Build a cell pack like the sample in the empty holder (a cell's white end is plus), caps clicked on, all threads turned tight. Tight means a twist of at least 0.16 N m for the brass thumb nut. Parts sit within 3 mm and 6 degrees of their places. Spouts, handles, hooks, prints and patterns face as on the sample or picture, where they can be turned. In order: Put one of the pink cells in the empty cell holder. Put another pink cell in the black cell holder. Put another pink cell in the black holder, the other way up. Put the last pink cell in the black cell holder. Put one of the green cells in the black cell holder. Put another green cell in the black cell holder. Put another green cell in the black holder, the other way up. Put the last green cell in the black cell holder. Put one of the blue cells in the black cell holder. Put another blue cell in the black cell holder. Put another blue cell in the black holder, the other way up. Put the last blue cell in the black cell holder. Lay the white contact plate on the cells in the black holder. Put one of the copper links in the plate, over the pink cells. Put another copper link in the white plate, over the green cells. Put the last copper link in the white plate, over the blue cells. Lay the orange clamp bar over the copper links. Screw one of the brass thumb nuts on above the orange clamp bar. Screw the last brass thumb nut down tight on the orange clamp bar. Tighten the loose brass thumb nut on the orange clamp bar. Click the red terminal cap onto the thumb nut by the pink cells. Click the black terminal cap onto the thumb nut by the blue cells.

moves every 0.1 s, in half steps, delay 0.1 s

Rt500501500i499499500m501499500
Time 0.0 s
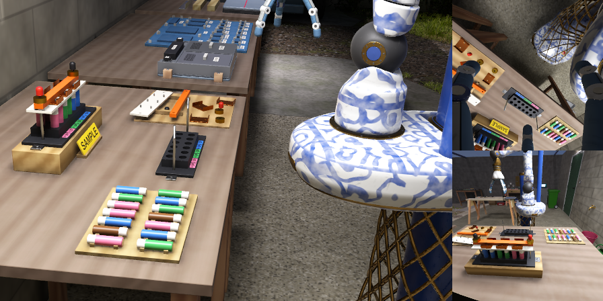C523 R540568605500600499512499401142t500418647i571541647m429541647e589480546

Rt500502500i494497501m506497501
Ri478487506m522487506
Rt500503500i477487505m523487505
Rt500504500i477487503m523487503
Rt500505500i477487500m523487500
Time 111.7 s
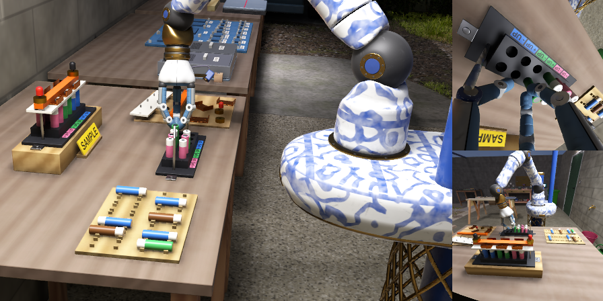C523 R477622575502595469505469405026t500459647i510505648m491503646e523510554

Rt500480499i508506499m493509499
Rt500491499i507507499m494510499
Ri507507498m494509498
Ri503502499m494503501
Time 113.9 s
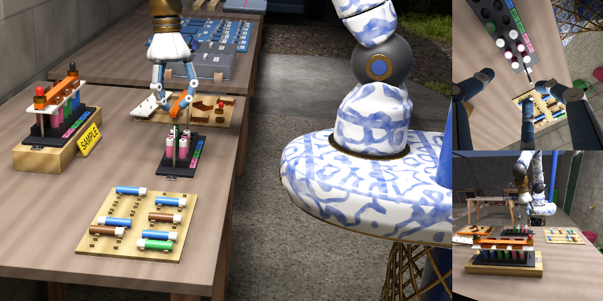C523 R477600544510598482548480415053t500439647i518510647m482511647e533494533

R506522377507460505500
R506528377505462506500
R507530376505460506500
R507530376505460506500
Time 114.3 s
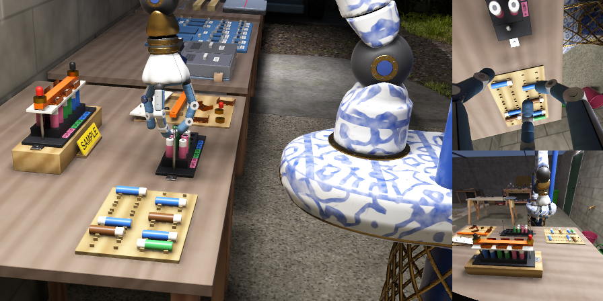C523 R478605518510599490572486432053t500439647i518510647m482511647e535491523

R507532378503460507500
R508532377503460507500
R508532377503460507500e485514443
R508532380502462509500e483516441
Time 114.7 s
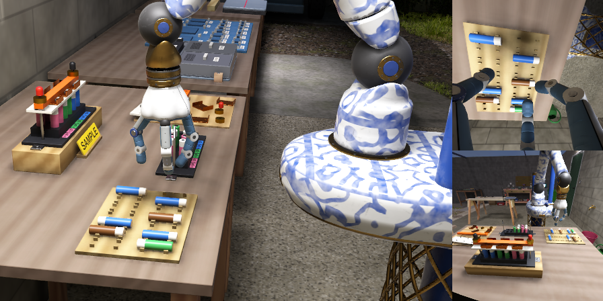C523 R480613488507600498591493460053t500439647i518510647m482511647e531494510

R509532384501464507500e483520444
R507536401501466507500
R504540417501470507500
R503536441499476506500
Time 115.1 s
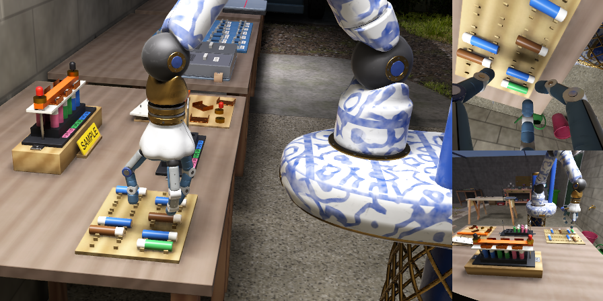C523 R482621466502600501599498484053t500439647i518510647m482511647e526499498

R499528464498484504500
R499516486
hold
hold
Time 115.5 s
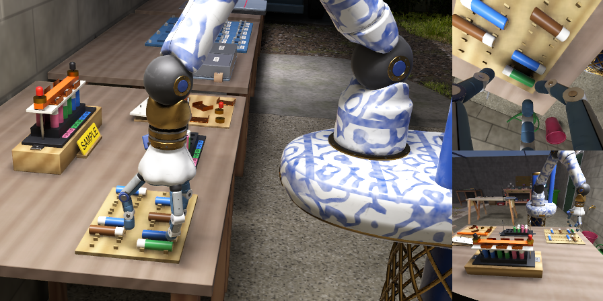C523 R482625461500600500600500491053t500439647i518510647m482511647e524502495

R501498502
hold
hold
R498512501
R497524503
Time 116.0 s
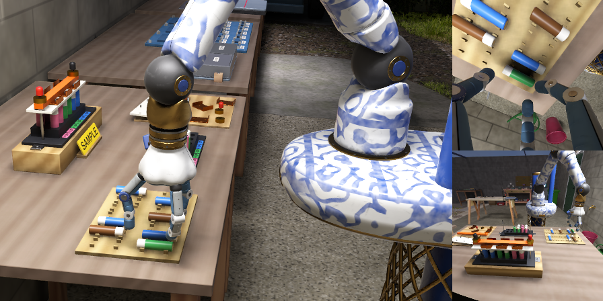C523 R482625461500600500600500491053t500439647i518510647m482511647e524503495

R498526504
R503522503
R508514501
R512508498
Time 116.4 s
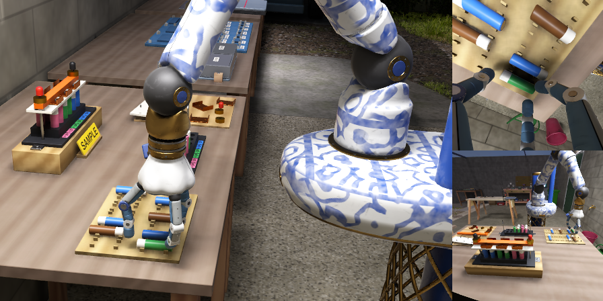C523 R482630462500600500600500491053t500439647i518510647m482511647e522505494

R522502498
R530500499
R533498496
R529498497500500503500
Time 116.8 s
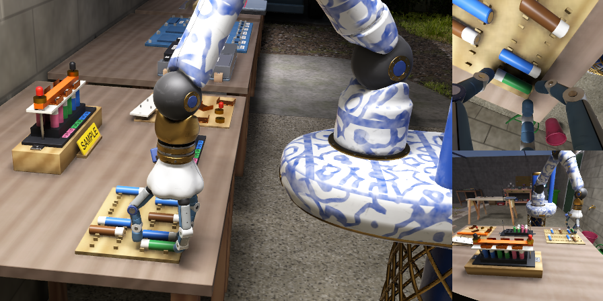C523 R486631462500600500600500491053t500439647i518510647m482511647e523504493

R503498500501500514500
R481494502503500529500
R484496500503500536500
R499504498505500537500
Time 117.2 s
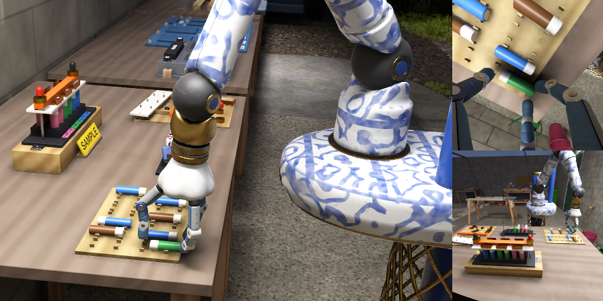C523 R486630462486599501599514491053t500439647i518510647m482511647e532500486

R506508498505500537500
R506506498505498537500
R503502497502498532500
R500500497502500524500
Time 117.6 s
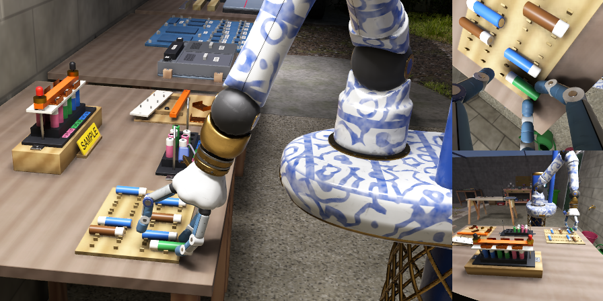C523 R486632462464593504593536492053t500439647i518510647m482511647e546502469

R499500498501500514500
R499500498501500507500
hold
hold
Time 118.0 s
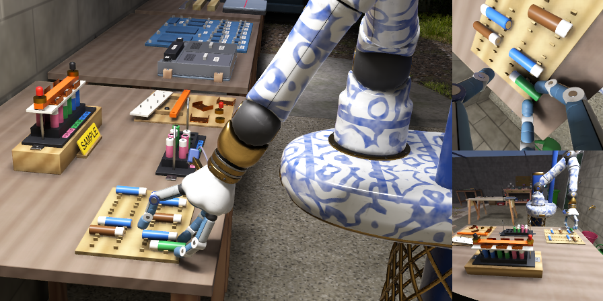C523 R486632461453588504588547492053t500439647i518510647m482511647e558508458

Rt500513500i492495500m508495500
Rt500528500i491495501m509495501
Rt500526500i490495500m509495500
Rt500519499i490495499m509495499
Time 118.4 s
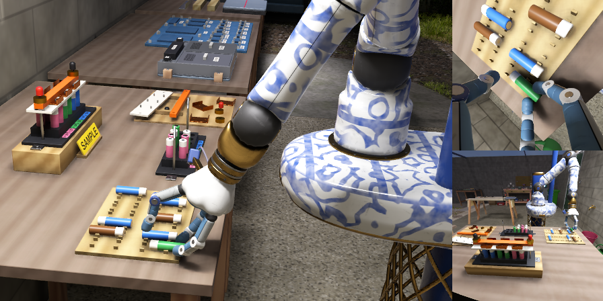C523 R486632461453588504588547492037t500452647i514508648m486508647e558508458

Ri488495497m513494496
Ri487495496m515495495
Rt500502500m518496492
Rm521497489
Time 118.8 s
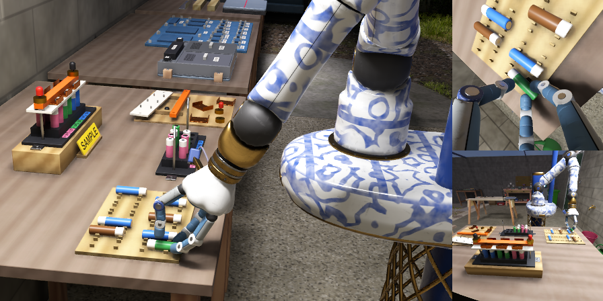C523 R486632461453588504588547492021t500471646i514504650m489503649e558508458

Ri486498495m521500489
Rm520502490
hold
hold
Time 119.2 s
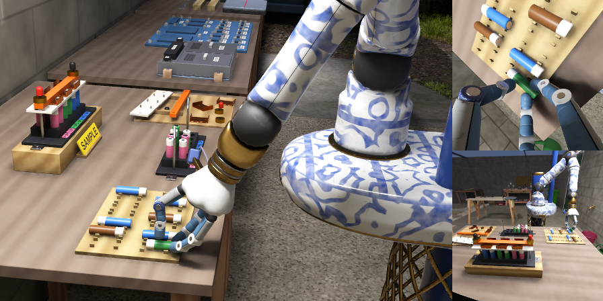C523 R486632461453588504588547492020t500472646i516504651m492503648e558508458

Rt500477500i504513499m491504499
Rt500472502i502517499m491504500
Rt500472500i500519498m490503499
Ri503515497m489504500
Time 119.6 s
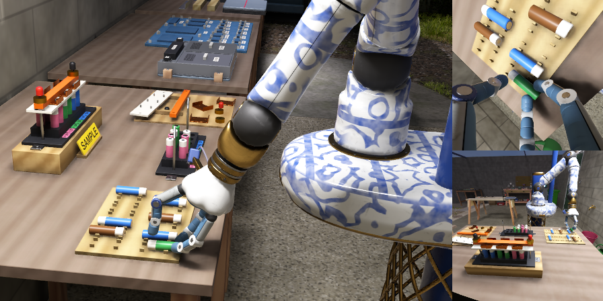C523 R486632461453588504588547492043t500449648i517514650m486506647e558508458

Ri506510498m495502501
Ri511499498m499501501
Ri503489498m502501501
Ri497488499m502501500
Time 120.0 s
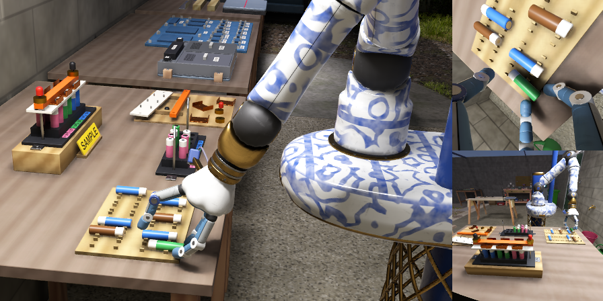C523 R486633461453588504588547492061t500439647i524521647m480509647e558508458

hold
Ri496496500m501501499
hold
hold
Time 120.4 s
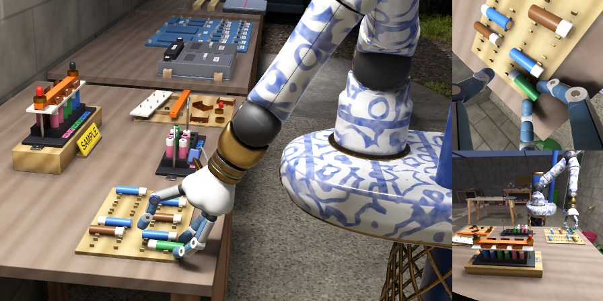C523 R486633461453588504588547492054t500439647i519511646m482510647e558508458

R498502501500510500500i499499500
R498506501500516500500
R497504500500512500500
hold
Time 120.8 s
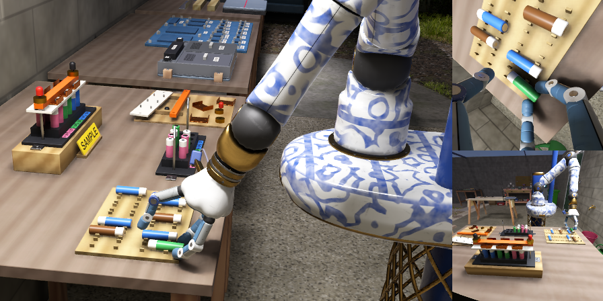C523 R486633461454588508587547485053t500439647i518511646m482510647e558509457

hold
hold
Rt500515500i492495501m508495500
Rt500528500m509495501
Rt500527500i491495500m510495500
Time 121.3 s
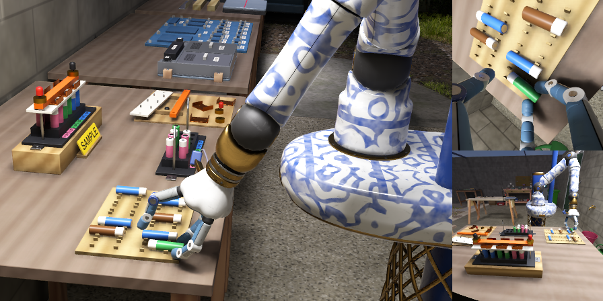C523 R486633462454588508587547485043t500447647i516509648m485508647e558509457

Rt500519499i489495499m511495498
Ri488496498m514495496
Ri485497495m515496495
Rt500501500m514498496
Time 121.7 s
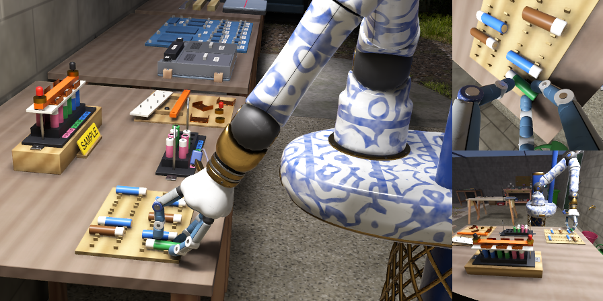C523 R486633462454588508587547485023t500471647i515505650m487504649e558508457

Ri484498494m513499495
hold
hold
R498492501
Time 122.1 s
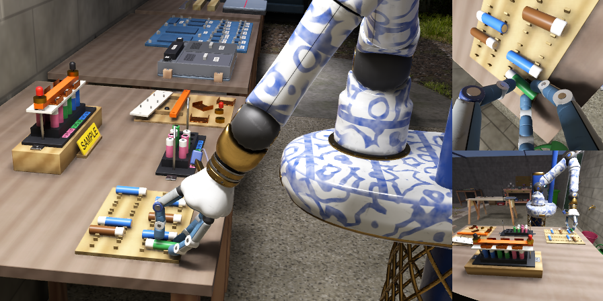C523 R486633461454588508587547485022t500472647i515505651m488504650e558508457

R500480503
R499464511499506496500
R496454527498514491500
R489450556496530483500e450442597
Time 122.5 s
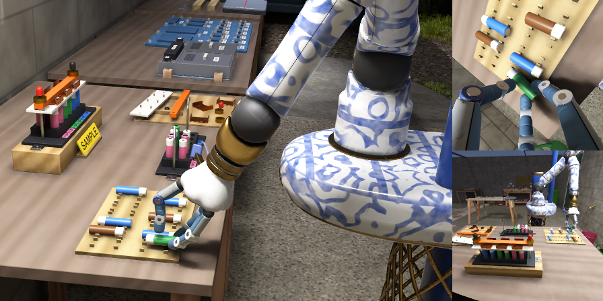C523 R486628463456589509587545482022t500472647i514506651m488504650e556501466

R480450580491544474500e434446618
R473448597486552470500
R469450605482556468500
R467450609479558468500
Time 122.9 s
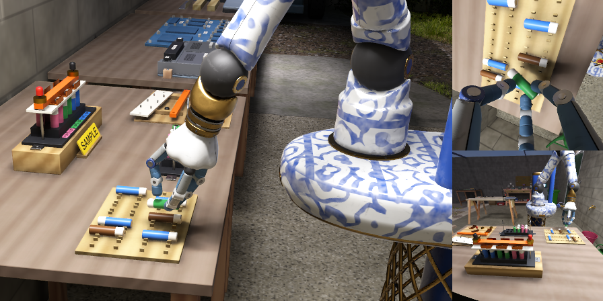C523 R482617481476596513583527451022t500472647i514506651m488504650e543492491

R469452610476558470500
R473452610473558473500
R477452609471558477500e476502563
R483454609469558481500e483502558
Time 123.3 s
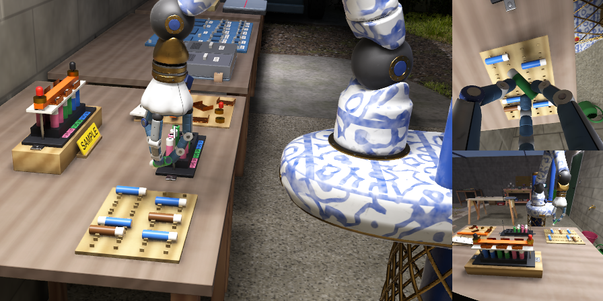C523 R477607501498600501561502421022t500472647i514506651m488504650e538490505

R491454610467558485500e485502561
R501456612466558489500e492502563
R508460612465558492500
R517470613463558496500
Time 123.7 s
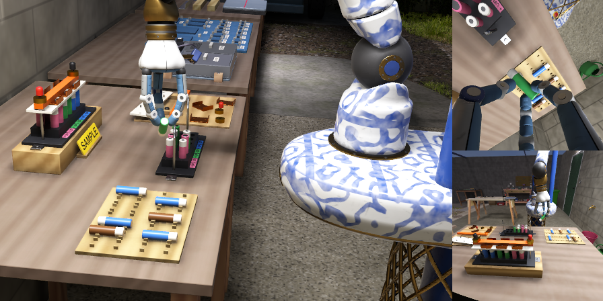C523 R475597523505597476522475406022t500472647i514506651m488504650e535491518

R524484615463558499500
R530504613464558503500
R534524612465558508500
R537536609466558512500e492530582
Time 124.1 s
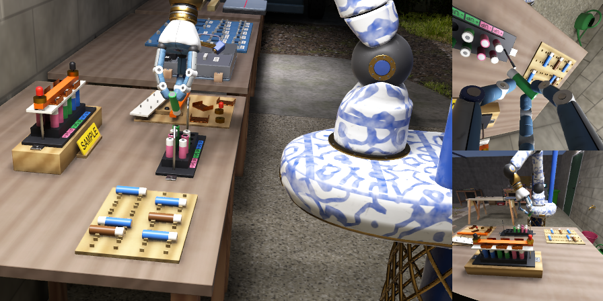C523 R479594550486585449478447418022t500472647i514506651m488504650e534494538

R538544603469558515500e491536584
R532550584473552517500
R525556565478546518500
R513560536486532511500
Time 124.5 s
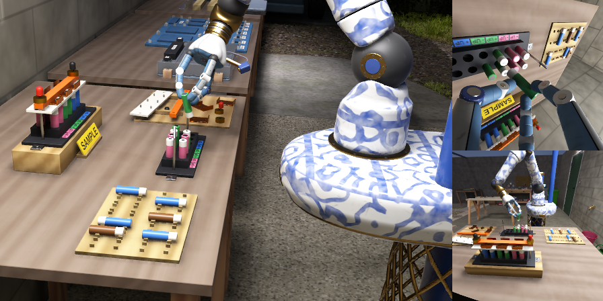C523 R484602568458570442459429443022t500472647i514506651m488503650e533500551

R504560512493518508500
R500550500
R502536499500502500500
R502518499
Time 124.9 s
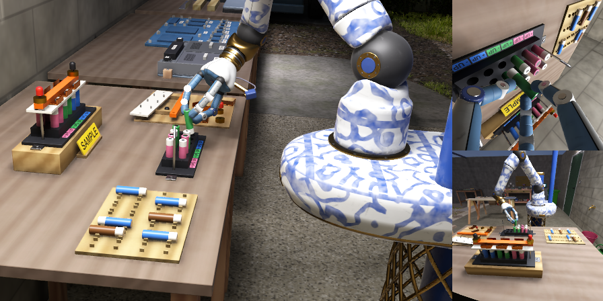C523 R485614573444562445456422456022t500472647i514506651m488503650e531509562

hold
hold
hold
R500506500502500506500
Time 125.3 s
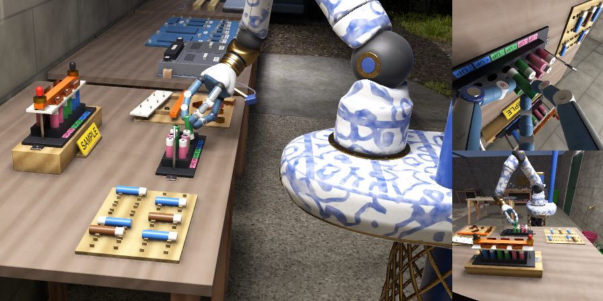C523 R486616573444563446455422456022t500472647i514506651m488503650e531509562

R501514502502500512500
R501514502500500510500
R502510499501500507500
R497506497
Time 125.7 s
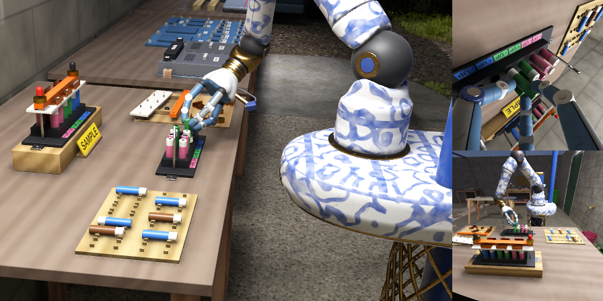C523 R485618573440559446461420455022t500472647i514506651m488503650e531512565

R493506498
R492506499
R492506499
R496506498
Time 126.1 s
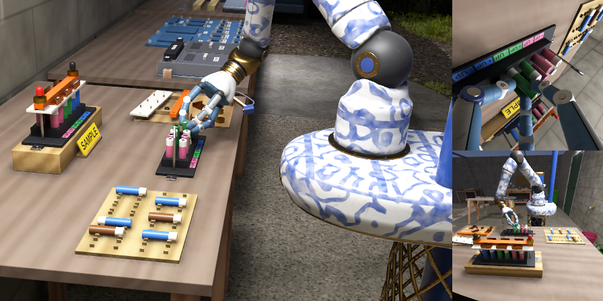C523 R484620573440559446461420455022t500472647i514506651m488503650e530513566

R500506500
hold
hold
R500500500
